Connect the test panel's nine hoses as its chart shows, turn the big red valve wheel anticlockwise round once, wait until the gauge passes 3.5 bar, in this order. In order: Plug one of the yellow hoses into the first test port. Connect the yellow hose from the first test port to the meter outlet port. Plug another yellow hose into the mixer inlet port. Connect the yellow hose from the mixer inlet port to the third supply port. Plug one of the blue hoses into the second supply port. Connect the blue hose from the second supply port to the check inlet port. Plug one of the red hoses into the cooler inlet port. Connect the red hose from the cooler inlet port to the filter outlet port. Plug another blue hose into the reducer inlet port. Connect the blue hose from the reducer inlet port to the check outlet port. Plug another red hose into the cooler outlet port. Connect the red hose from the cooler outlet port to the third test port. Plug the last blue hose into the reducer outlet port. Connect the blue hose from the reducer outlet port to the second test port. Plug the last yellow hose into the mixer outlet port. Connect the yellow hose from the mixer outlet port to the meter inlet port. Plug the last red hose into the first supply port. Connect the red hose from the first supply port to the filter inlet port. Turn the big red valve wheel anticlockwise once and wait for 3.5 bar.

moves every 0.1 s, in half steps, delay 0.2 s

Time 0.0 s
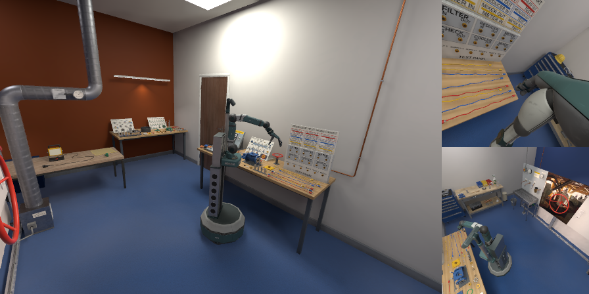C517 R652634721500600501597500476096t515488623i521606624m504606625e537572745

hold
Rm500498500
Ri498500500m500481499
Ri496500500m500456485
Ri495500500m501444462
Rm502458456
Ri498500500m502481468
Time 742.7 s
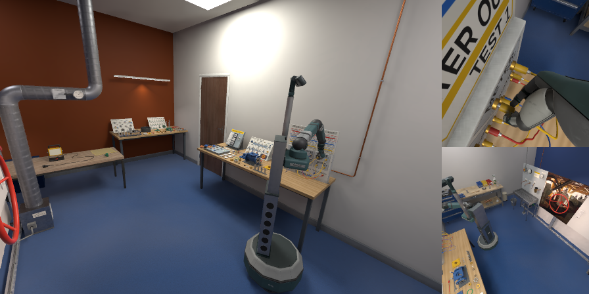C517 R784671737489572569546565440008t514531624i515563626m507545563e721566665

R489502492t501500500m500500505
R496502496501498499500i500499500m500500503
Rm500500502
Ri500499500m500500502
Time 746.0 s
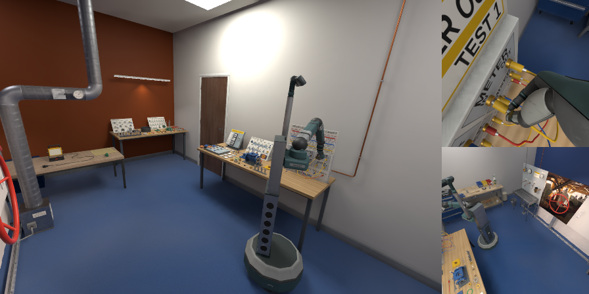C517 R782671736490569571551565444000t511536625i516552626m507545563e720563664

R517492522
R517492522
R517492522
hold
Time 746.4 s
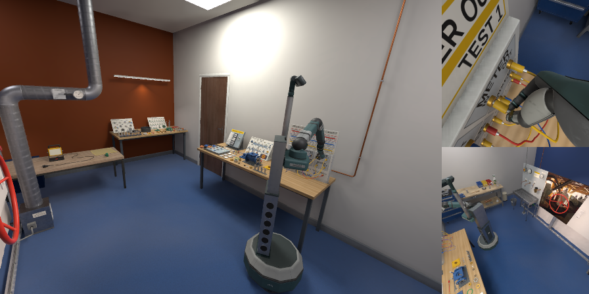C517 R782670736490570571551565443000t511536625i516553626m507545563e720563664

hold
hold
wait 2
R506494514t506517495
R503494511t505512497i502488496m500500501
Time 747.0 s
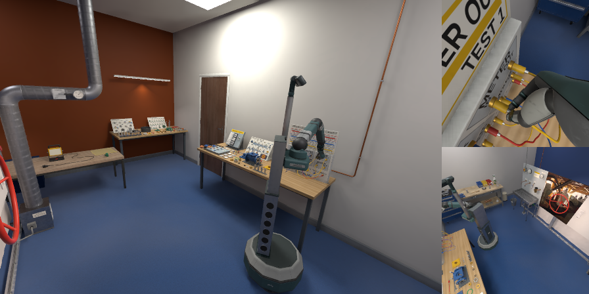C517 R783670736490569571551565443000t511537624i516553626m507545563e720564664

R499494507t505501499i500501499m500499506
R496494504t505492500i499512500m499501508
R494494500t504489500i498516500m499499509
R494494494i499516498m500500506
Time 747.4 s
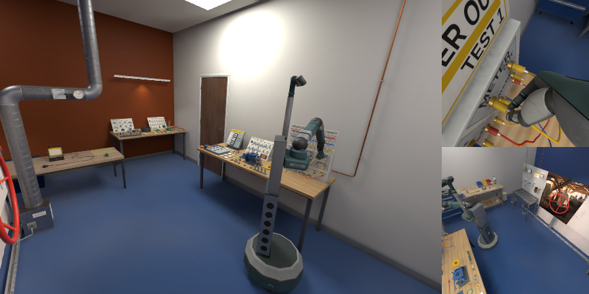C517 R782670736491569572551565444000t512537624i516555627m507544567e720562664

R497490486500500500500i500508498m500500502
R500482477t500499500i500500499m500500501
R498474468499500499500
R495466462
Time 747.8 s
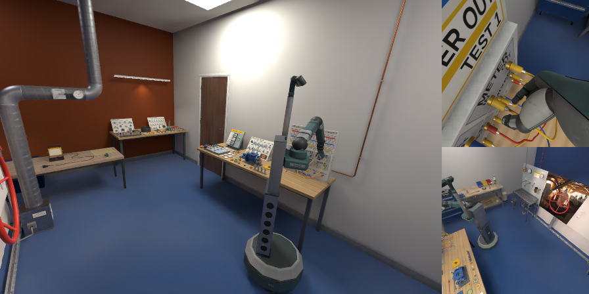C517 R782668735491569572551565444016t515527625i515570625m506544574e719560663

R482468461499498499500i500498500
R465472464499494499500
R454470470498482493500
R446466473497468486500
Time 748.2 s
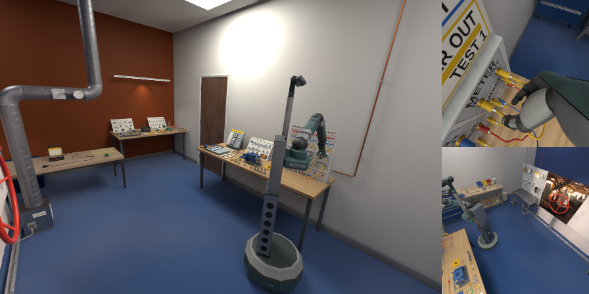C517 R779661726491569572553564444014t515527625i515568625m506544574e717552658

R443466476497458480500
R443466481495454479500
R443466484494454477500
R442468485494454477500
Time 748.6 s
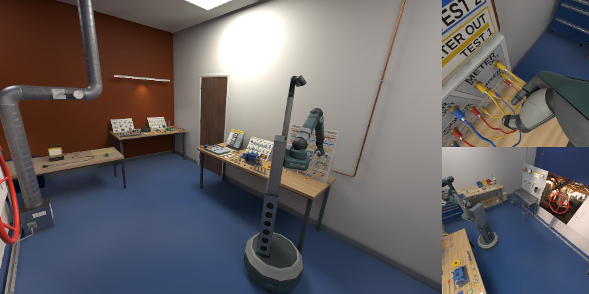C517 R767654720482572567572556459013t515527625i515567625m506544574e710541652

R442468485495454476500
R445466485494456475500
R446468487493458476500
R447470488494460477500
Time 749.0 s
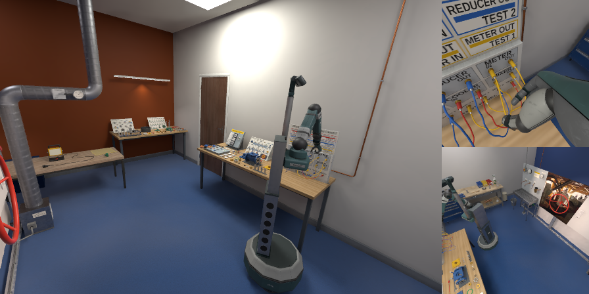C517 R755647716475579556591539486013t515527625i515567625m506544574e701532645

R453476491494466480500
R462480494495472485500
R473486496497480489500
R482492496498488493500
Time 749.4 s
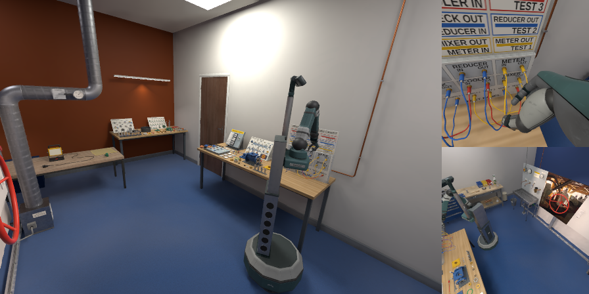C517 R744641712475586544597522514013t515527625i515567625m506544574e691525638

R490496499500494497500
R496498501
hold
hold
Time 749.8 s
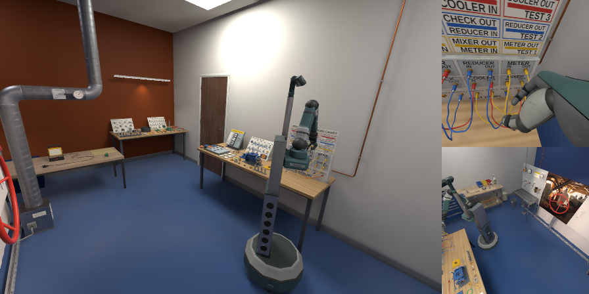C517 R741640712475587542596518519013t515527625i515567625m506544574e690524637

hold
B500500494
B500500484
B500500471
R503500497500500500500 B500500460
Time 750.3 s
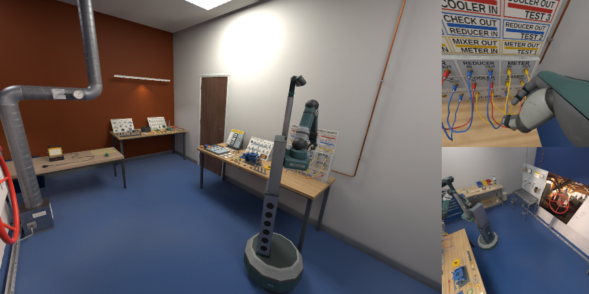C517 R742640711475587542597518518013t515527625i515567625m506544574e690524637

B500500450
B500500442
B500500435
B500500429
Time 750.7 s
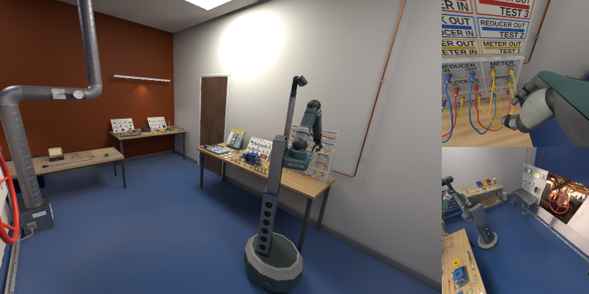C517 R753640700480587545598518507013t515527625i515567625m506544574e692524632

R500500497 B500500425
B500500423
B500500423
B500500425
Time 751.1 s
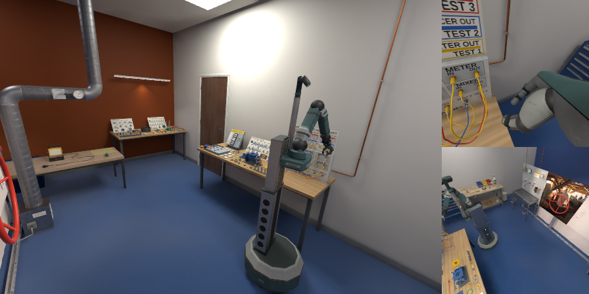C517 R768640677490587548597518486013t515527625i515567625m506544574e695524623

B500500428
B500500434
B500500441
B500500449
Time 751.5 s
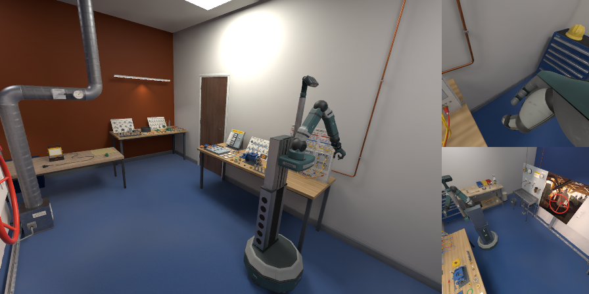C517 R780640649501587549592518465013t515527625i515567625m506544574e696524614

B500500458
R500498500 B500500469
B500500481
R500500503
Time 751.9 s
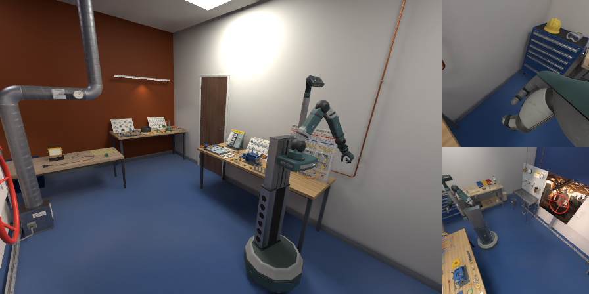C517 R784640628509587548585518450013t515527625i515567625m506544574e695524607

B498500500
B493500502
B488500503
B483500503
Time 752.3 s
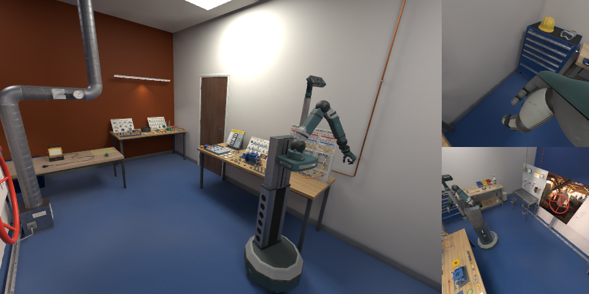C517 R784640624511587548583518448013t515527625i515567625m506544574e695524606

B479500504
B474500505
B469500506
B465500506
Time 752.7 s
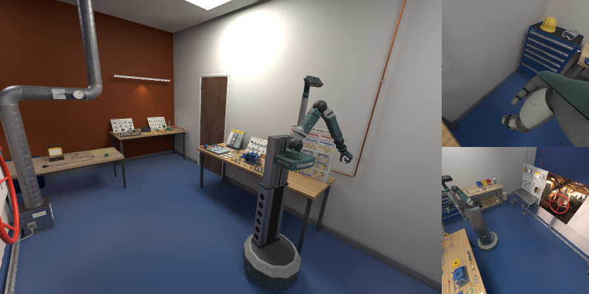C517 R780640631510587548584518448013t515527625i515567625m506544574e691524612

B461500507
B457500507
B452500508
B448500509
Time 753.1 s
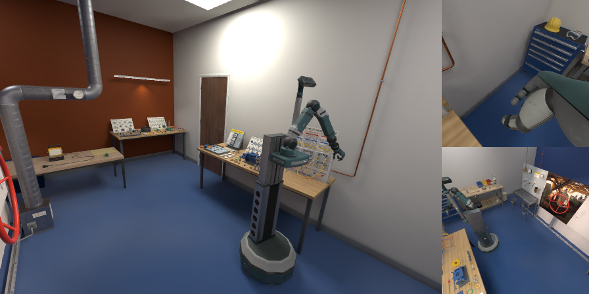C517 R773640647509587548584518450013t515527625i515567625m506544574e684524626

B445499510
B443499510
B439499509
B437500509
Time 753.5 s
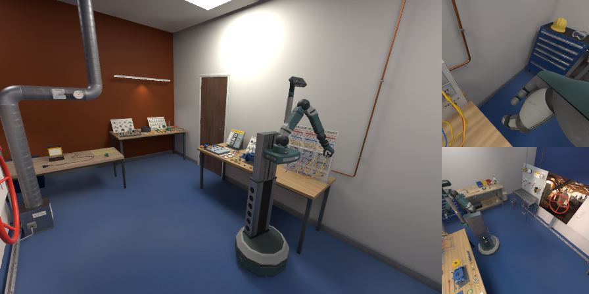C517 R761640670508587548586518452013t515527625i515567625m506544574e673524646

B434499510
B432499512
B430499511
B429499510
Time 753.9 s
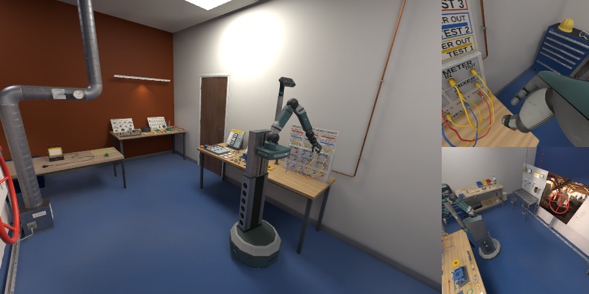C517 R746640697507587548587518455013t515527625i515567625m506544574e659524671

B427499511
B426499511
B426499512
B425499512
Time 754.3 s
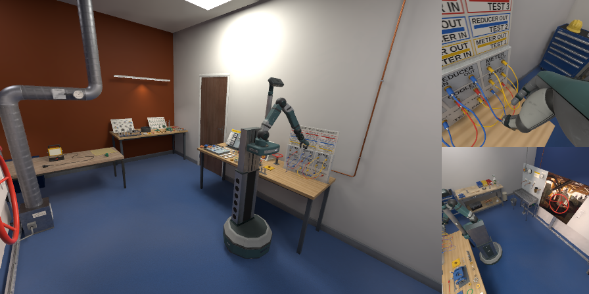C517 R728640727505587549589518458013t515527625i515567625m506544574e641524698

B425499511
B426499511
B427499512
B428499511
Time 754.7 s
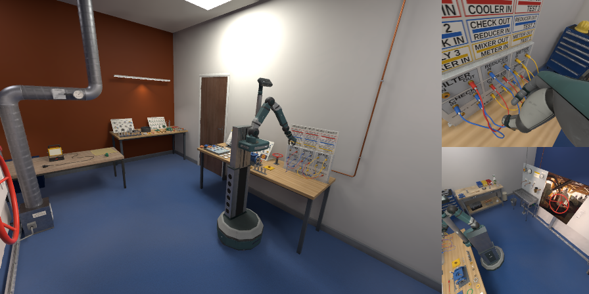C517 R707640759503587549590518461013t515527625i515567625m506544574e622524726

B429500511
B431500511
B433499512
B435499512
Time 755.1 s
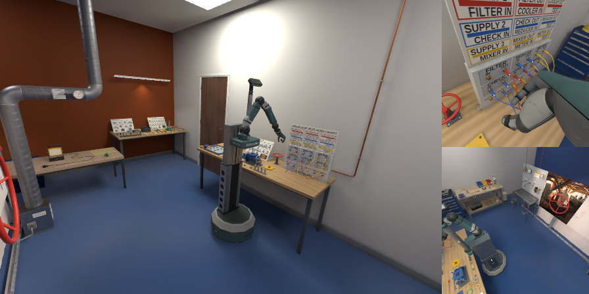C517 R684640792501587549592518464013t515527625i515567625m506544574e597524759

B438500509
B441500509
B443499510
B447499510
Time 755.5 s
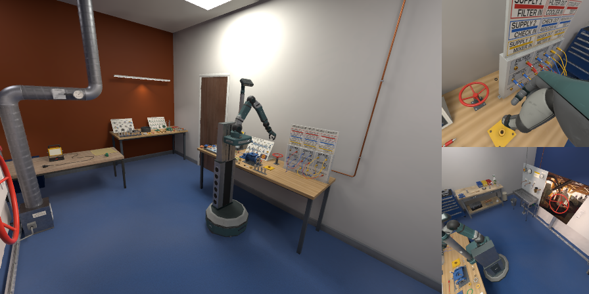C517 R666640814500587549593518467013t515527625i515567625m506544574e584524776

B451500507
B454500506
B458500507
B463500507
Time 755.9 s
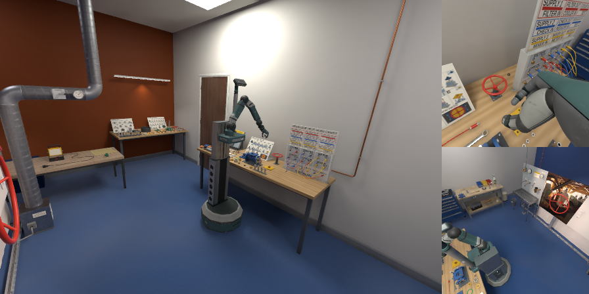C517 R649640836499587549594518470013t515527625i515567625m506544574e568524795

B467500506
B471500505
B475500504
B481500504
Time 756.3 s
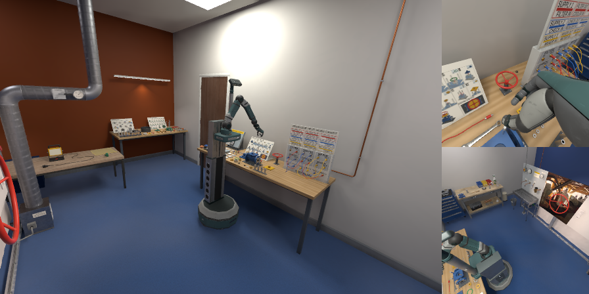C517 R637640850498587549594518472013t515527625i515567625m506544574e556524808

B486500503
B490500502
B495500501
B499500504
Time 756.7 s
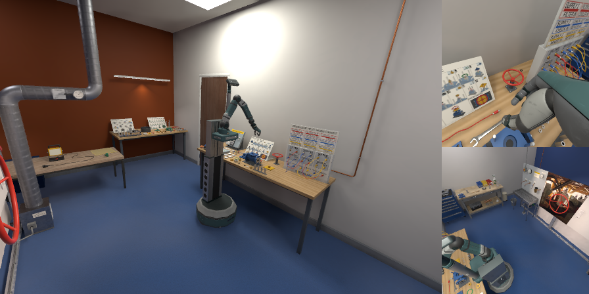C517 R630640858497587549594518473013t515527625i515567625m506544574e549524816

B500500515
B500500530
R497500503 B500500543
B500500555
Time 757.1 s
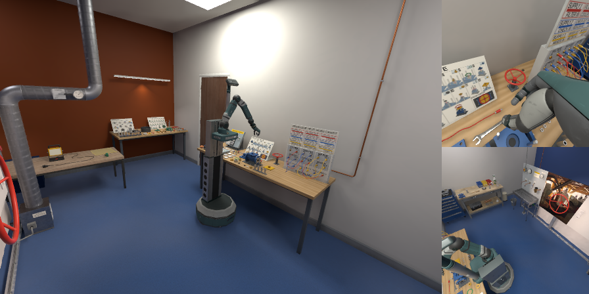C517 R629640861496587549595518475013t515527625i515567625m506544574e549524817

R499500501 B500500564
B500500570
B500500571
B500500571
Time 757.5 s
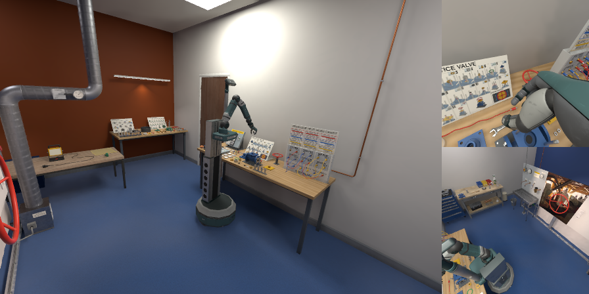C517 R617640883487587547598519493013t515527625i515567625m506544574e547524826

B500500567
B500500560
B500500549
B500500537
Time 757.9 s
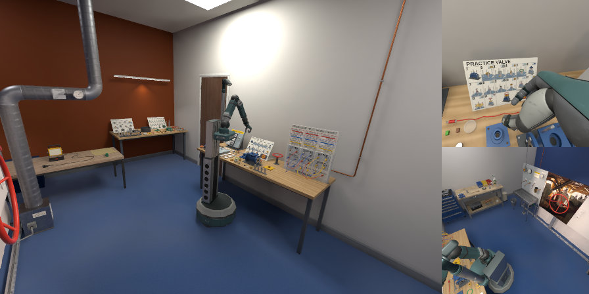C517 R602640903479587544598518511013t515527625i515567625m506544574e545524832

R501498499 B500500522
B500500509
R501500499
hold
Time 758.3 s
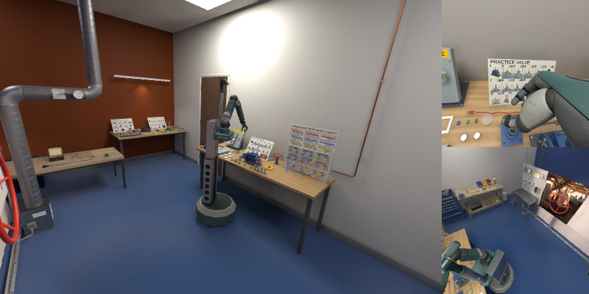C517 R591640914474587541596518522013t515527625i515567625m506544574e542524837

hold
R499502501
R499512507500498500500
R499526518500494497500
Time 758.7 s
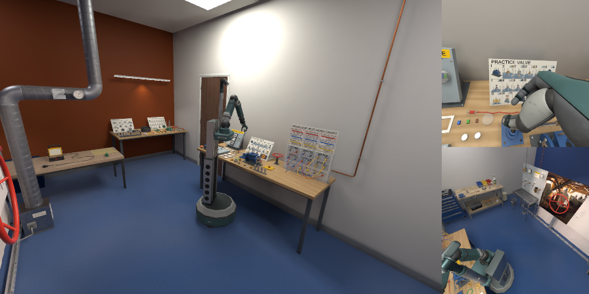C517 R591640914474587541596518523013t515527625i515567625m506544574e542524837

R496544530499490496500
R495560540499488496500
R495576551500486494500
R494590561498484493500
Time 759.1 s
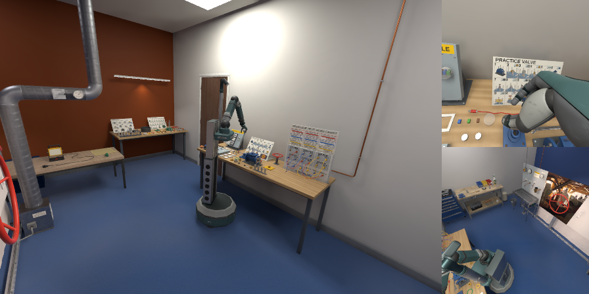C517 R591647918473588539595517528013t515527625i515567625m506544574e545527842

R491598567498482493500
R490600568500482492500
R491600567500482492500
R491598567500482492500
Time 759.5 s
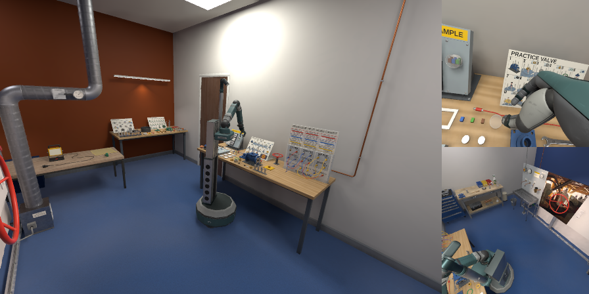C517 R589667932472590534591513539013t515527625i515567625m506544574e553540859

R493598568501484490500
R493600568501484490500
R493600565500484492500
R493600565500484492500
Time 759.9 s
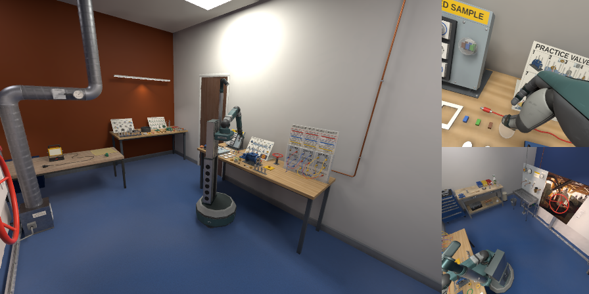C517 R587689947474592530585508551013t515527625i515567625m506544574e557560874

R494596558503486491500
R495592548501488493500
R498580531501494496500
R500568514503498497500
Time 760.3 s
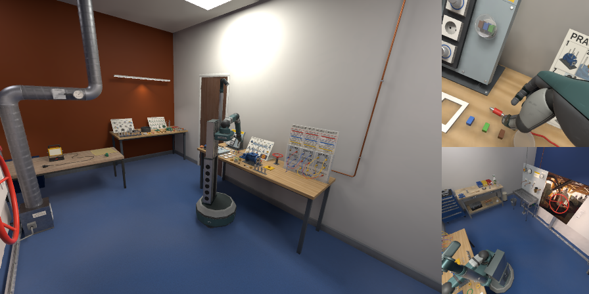C517 R585713961476594526579503562013t515527625i515567625m506544574e557590885

R501548504
R500530500
R500514500
hold
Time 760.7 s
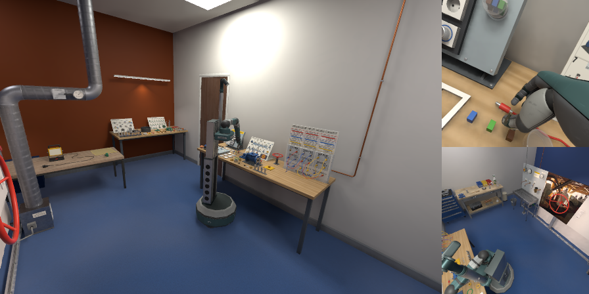C517 R585724963476594526578502563013t515527625i515567625m506544574e557601886

R501500499500500500500
hold
R500498500
hold
hold
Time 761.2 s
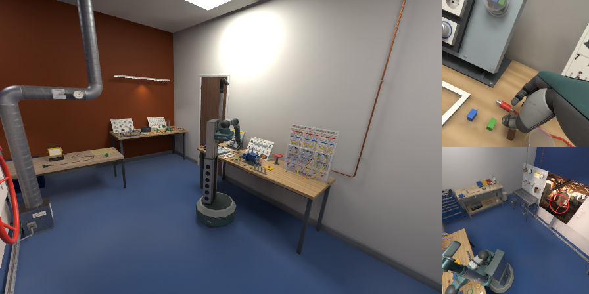C517 R585726963477594526578502563013t515527625i515567625m506544574e557603886

R500498500
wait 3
R510508501
R520518505500502500500
R528528505500504500500
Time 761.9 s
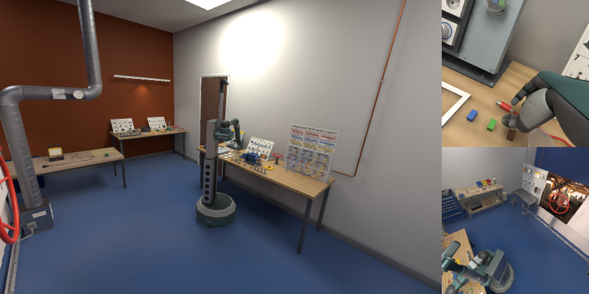C517 R585725963476594526578502563013t515527625i515567625m506544574e557602886

R531534505500504500500
R526534502
R516532501
R508524500
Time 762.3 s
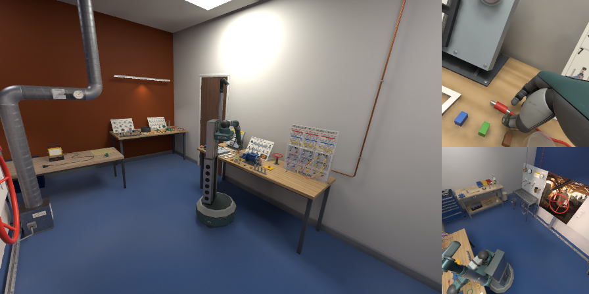C517 R591731965477594527579502561013t515527625i515567625m506544574e559611884

R504516499
R501508499
R501504499500500500500
R500500500
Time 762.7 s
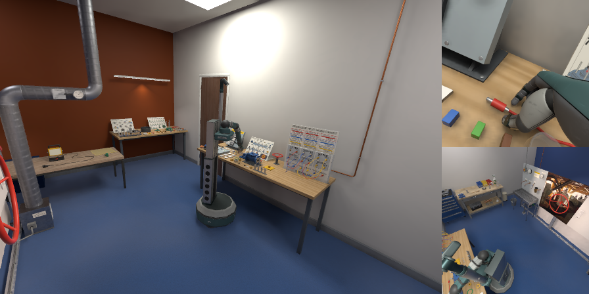C517 R593736965478594527580502561013t515527625i515567625m506544574e559618883

hold
hold
hold
R500502500t500499500i500500501
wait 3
R499504499i499501500
Rt500501500
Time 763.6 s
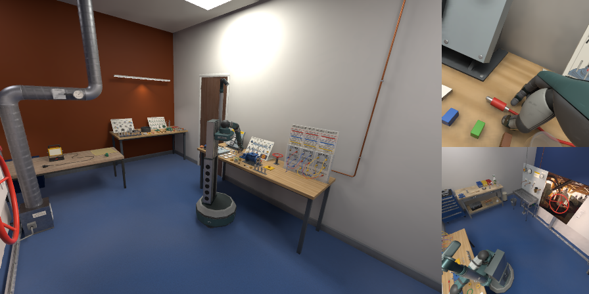C517 R593737965478594527580502561013t515526625i516566626m506544574e559618883

Rt500506500i500494500
hold
Rt500505500i500493500
Rt500505500i501492499
Rt500505500i501492500
Rt500505500i501493500
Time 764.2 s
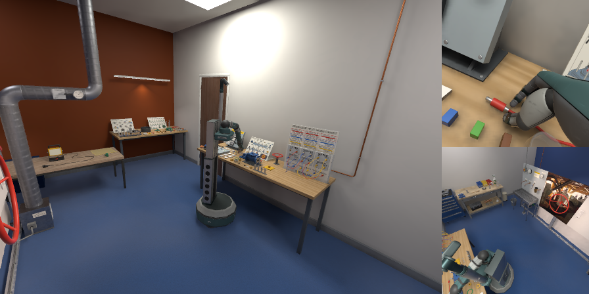C517 R593737965478594527580501561006t515532625i515562626m506544574e559618883

Rt500505499i501493499
Rt500505500
Rt500505500
Rt500504499i501492498
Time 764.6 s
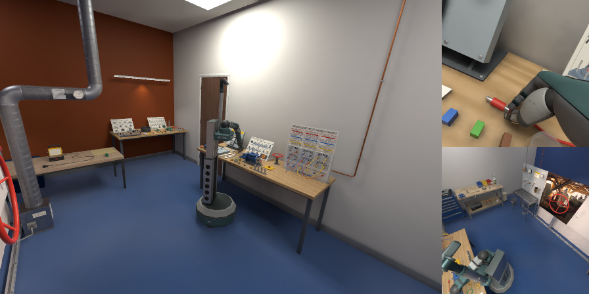C517 R593737965478594527580501561000t515536625i516555627m506544574e559618883

Rt501512495i503484494m500500497
Rt502519492i504476490
Rt502521492i504476490m500500497
Rm500500497
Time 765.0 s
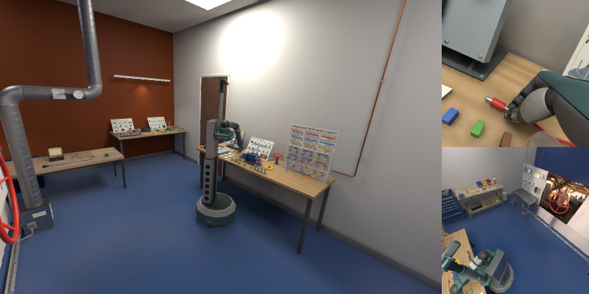C517 R593737965478594527580502560000t516537625i517554626m506544574e559618883

R499502499m500500497
Ri504479491m500500497
R499500499t501516495i503484494m500500497
R499496499t500511496i502489496m500500497
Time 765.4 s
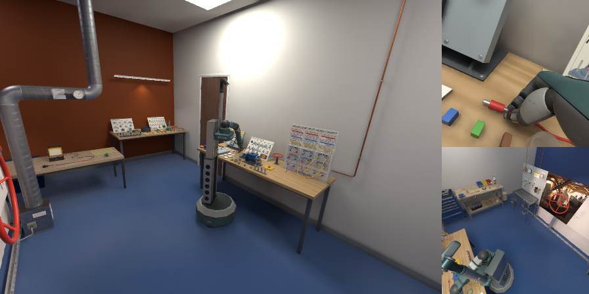C517 R593737965478594527580502560000t516536625i517551626m506544569e559618883

R500486500t500510497i501491497m500500499
R500474500
R501466499
R500462500i502490497
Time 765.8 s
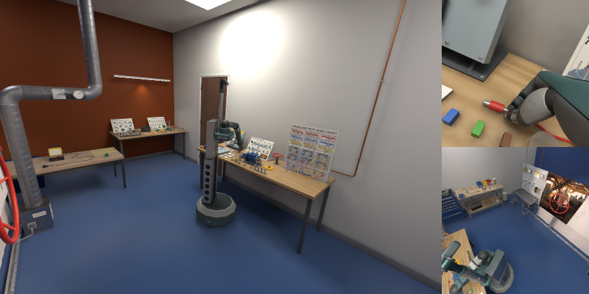C517 R593735965478594527580502561000t516536625i517551625m506544566e559617883

R500470500
R500484500
hold
hold
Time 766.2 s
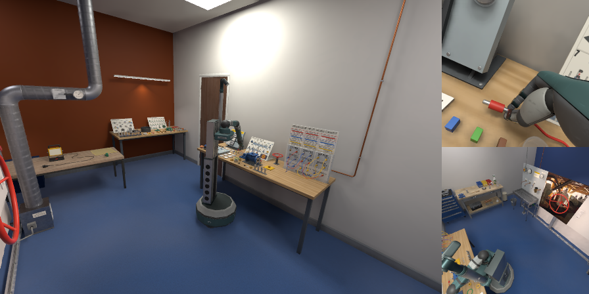C517 R593728965478594527580502560000t516536625i517552626m506544567e560609884

hold
R499498499
R499494499
R501490499
R504484496
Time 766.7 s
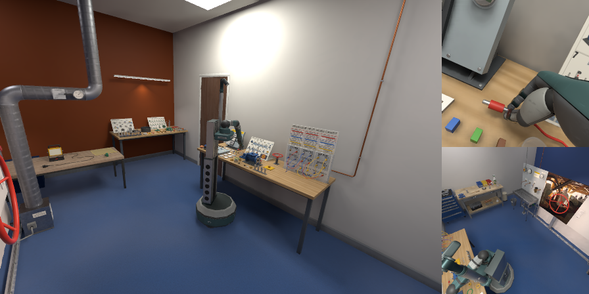C517 R593728965478594527580502560000t516536625i517552626m506544567e560608884

R504476493500502500500
R506470491
R508460489501502499500
R511454483
